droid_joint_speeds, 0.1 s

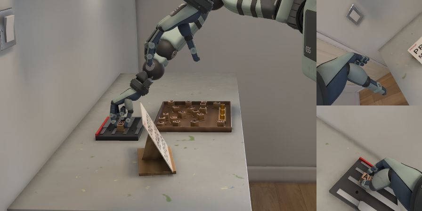R joints 108 32 21 80 1 6 -14, 637 -270 36, 10 33 -94, 97 -23 2, 10, tips 12 23 104, 13 55 106, 6 38 53, -8 36 47. L joints 157 33 38 109 51 -14 -21, 521 213 329, 0 0 -100, -100 0 0, 81, tips 13 10 103, 18 -89 104, 3 -89 105, -11 -90 102. Torso joints 725. Base. Camera 642 1304 540, -8 -96 -28, -100 9 -4

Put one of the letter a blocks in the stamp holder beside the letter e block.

[0.16, 0.02, -0.02, 0.10, 0.07, -0.03, 0.02, 0.77, 0.000, -0.045, 0.000, 0.000, 0.048, 0.000, 0.000, 0.000, 0.017, 0.000, -0.001, 0.016, 0.00, 0.00, 0.00, 0.00, 0.00, 0.00, 0.00, 0.00, 0.000, 0.000, 0.000, 0.000, 0.000, 0.000, 0.000, 0.000, 0.000, 0.000, 0.000, 0.000, 0.000, 0.000, 0.000, 0.00]
